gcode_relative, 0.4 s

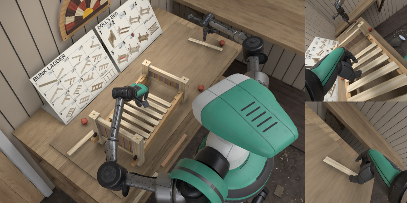R 494 -717 92, 0 0 -100, 17 -99 0, 34, tips 15 13 124, 15 81 125, 6 43 74, -10 40 66, -21 39 60. L 478 -65 171, 0 -7 -100, -6 100 -7, 15, tips 15 -26 124, 15 -68 125, 7 -43 74, -10 -41 66, -22 -39 60. Base. Camera -39 560 1320, 34 -46 -82, -81 -59 0

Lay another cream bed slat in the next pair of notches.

T1 G91 G1 X-0.4 Y0.3 Z-24.7
T2 G91 G1 X0.0 Y0.0 Z0.0 A0.0 B0.0 C0.0 S15.5
